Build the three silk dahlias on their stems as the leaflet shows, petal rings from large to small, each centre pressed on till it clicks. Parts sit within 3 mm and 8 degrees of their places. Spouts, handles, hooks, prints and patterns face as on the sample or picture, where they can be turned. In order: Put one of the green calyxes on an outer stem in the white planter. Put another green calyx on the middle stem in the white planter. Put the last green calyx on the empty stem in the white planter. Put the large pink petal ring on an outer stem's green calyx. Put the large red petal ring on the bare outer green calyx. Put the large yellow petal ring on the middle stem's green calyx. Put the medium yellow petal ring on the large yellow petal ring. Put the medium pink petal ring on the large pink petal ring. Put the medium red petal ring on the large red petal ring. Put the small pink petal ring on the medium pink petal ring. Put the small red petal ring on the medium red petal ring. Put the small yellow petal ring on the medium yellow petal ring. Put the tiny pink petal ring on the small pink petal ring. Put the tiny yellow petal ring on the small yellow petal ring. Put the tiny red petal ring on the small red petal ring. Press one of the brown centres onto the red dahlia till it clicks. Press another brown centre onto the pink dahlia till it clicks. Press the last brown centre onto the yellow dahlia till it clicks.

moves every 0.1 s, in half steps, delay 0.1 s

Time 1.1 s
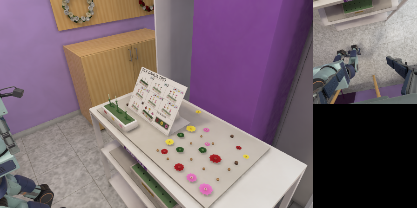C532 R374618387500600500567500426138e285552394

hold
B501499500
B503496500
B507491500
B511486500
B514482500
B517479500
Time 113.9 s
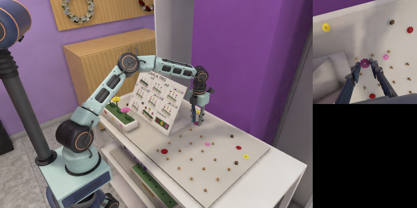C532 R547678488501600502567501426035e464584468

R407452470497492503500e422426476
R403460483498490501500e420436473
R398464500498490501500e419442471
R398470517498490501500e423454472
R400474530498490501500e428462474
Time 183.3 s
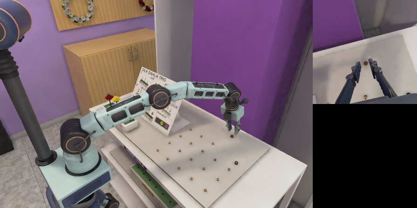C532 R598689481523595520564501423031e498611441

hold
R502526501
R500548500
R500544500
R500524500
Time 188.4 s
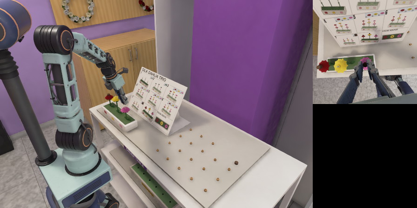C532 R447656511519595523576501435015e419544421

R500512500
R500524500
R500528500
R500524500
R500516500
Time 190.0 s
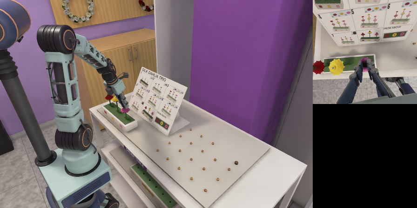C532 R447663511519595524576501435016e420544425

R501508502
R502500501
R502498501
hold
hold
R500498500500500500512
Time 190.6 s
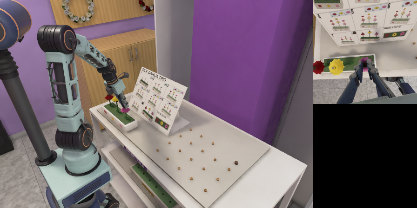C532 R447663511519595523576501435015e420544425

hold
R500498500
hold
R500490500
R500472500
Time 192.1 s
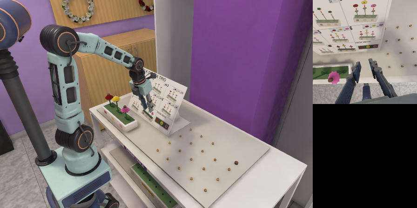C532 R485656491514597519577501436031e424544419

R591514449495500505500
R589516448495500505500
R589520448493500502500
R589524450493500502500e553520542
R589528450493500502500e559526542
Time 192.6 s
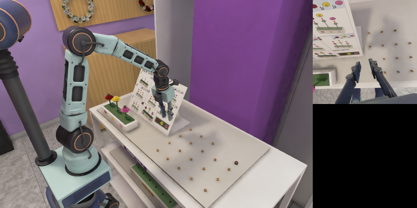C532 R510661476510599514577501436031e436547428

R589532450495500503500
R587534450495500503500
R589532450495500505500
R589530450493500504500
R589528450493500502500
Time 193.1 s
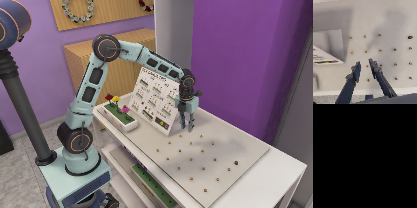C532 R535670463505600509577502436031e455556437

R589526448496500501500
R589526448495500503500
R589526448495500503500
R589526450496498501500
R589528450496498501500
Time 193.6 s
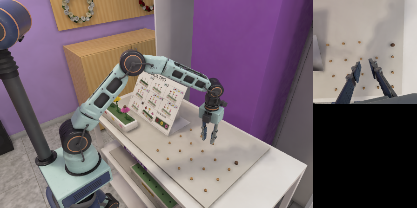C532 R560677449501600504577501437031e476571437

R589530450496500501500
R588532452
R586532453498500499500
R573530460
R556528470
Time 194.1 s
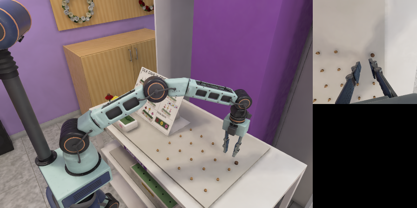C532 R583686435498600500578501437031e496596430

R534518483
R516508494
hold
hold
hold
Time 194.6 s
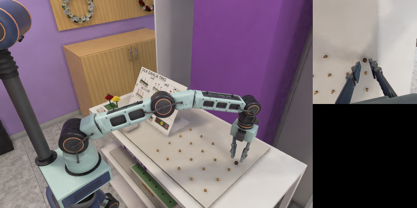C532 R590690432499600501578501437031e503610425

R500524500
R500546500
R502542501
R499520502
R500508500
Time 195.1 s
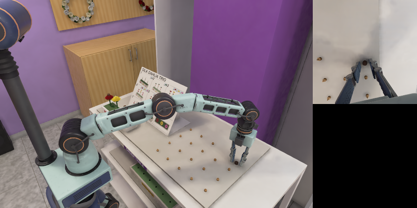C532 R590697432499600501578501437031e503612425

hold
hold
R500500500500500500476
hold
hold
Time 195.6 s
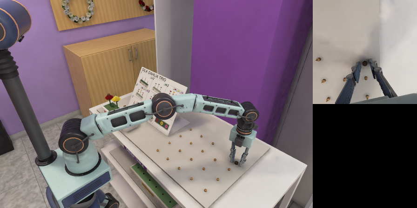C532 R590697432500600501578501437031e503612425

hold
hold
hold
hold
hold
R500484500
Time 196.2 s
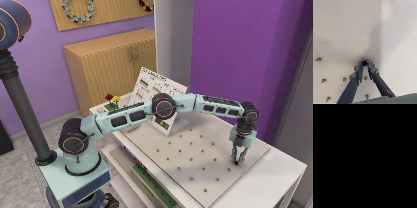C532 R590698432500600501578501437016e503612425

R495468503
R472458517
R447458535e456406546
R424458549e441394554
R415462553
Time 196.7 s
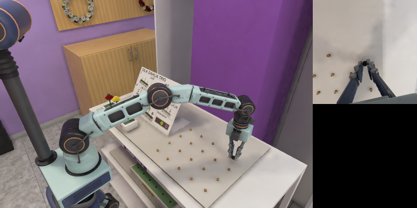C532 R584690436500600501578501437016e498599430

R413468552
R412470554
R412472554
R412472554
R412472554
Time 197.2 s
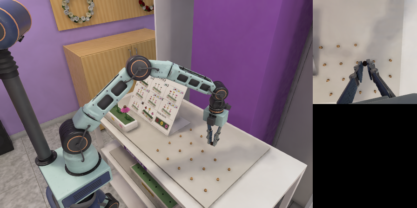C532 R563681449501600501578500437016e479575440

R412474556
R412474556
R414474555
R412474554
R412476556
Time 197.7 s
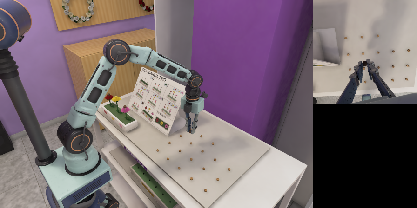C532 R538673465501600500578500437016e460562443

R413476557e439474504
R413474557
R412474556
R412474554
R414476555
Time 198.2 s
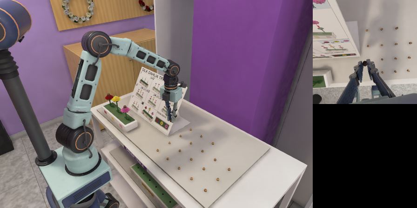C532 R514666480500600500578500437016e443554442

R413476557
R412474556
R412474556
R412476556
R411476556
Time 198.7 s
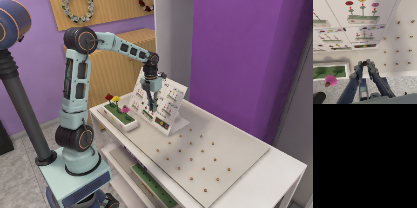C532 R487658497500600500578500437016e432549439

R414476555
R411478556
R411480556
R412480556
R411480558
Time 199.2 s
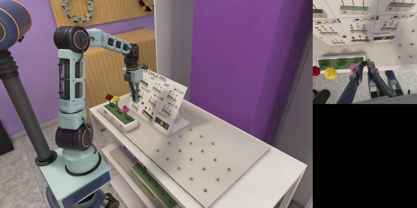C532 R462652512500600500578500437016e425548439

R412484556
R412488554e473510528
R419490552
R434498544
R454506531
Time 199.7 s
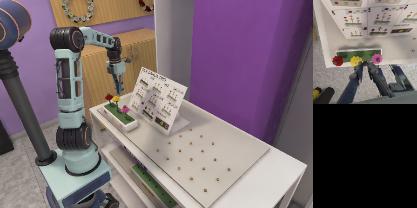C532 R438648527500600500578500437016e418551445

R477506514
R493500504
hold
hold
hold
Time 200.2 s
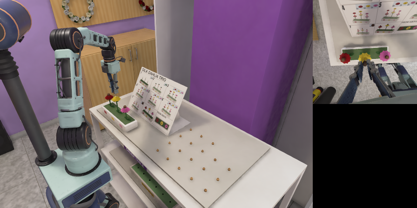C532 R431649531499600500578500437016e417552448

hold
R502514501
R502526501
R500528500
R500522500
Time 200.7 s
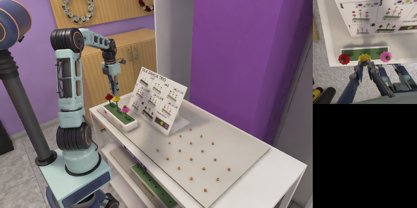C532 R432652531499600500578500437016e417552449

R500516500
R500512500
hold
hold
R500510500
R500516500
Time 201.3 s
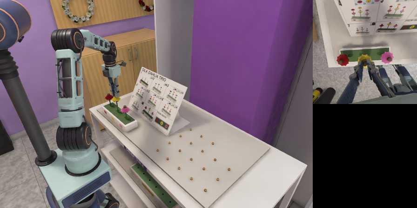C532 R432655531499600500578501437016e417553450

R500522500
R500526500
hold
R500526500
hold
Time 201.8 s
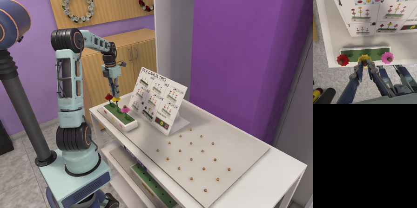C532 R432655531499600501578501437016e417553450

hold
R500510500
R500500500
R500496500
hold
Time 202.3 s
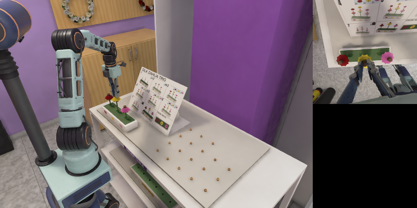C532 R432655531499600500578501437016e417553450

hold
R500500500
hold
R500492500
R502486501
R502488501
